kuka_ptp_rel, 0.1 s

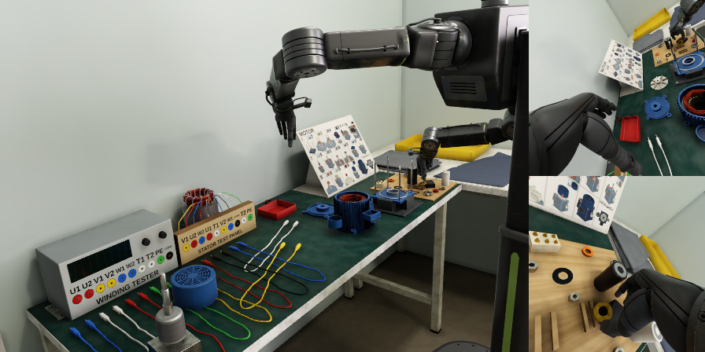R joints 8 25 -24 82 -9 -64 67, 490 -311 60, -2 -4 -100, 79 -62 1, 27, tips 13 12 105, 13 66 105, 5 37 63, -8 34 55, -18 33 50. L joints 102 73 -122 102 103 -34 -21, 506 319 322, 0 0 -100, -76 65 0, 81, tips 13 10 103, 18 -89 104, 3 -90 105, -11 -90 102, -24 -88 86. Torso joints 870. Base. Camera -596 1105 627, 82 -50 -29, -54 -84 -8

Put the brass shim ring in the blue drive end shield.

R: PTP_REL {A1 0.49, A2 -0.08, A3 -0.71, A4 -1.64, A5 -0.14, A6 1.12, A7 0.75}
R: GRIP(27.2)
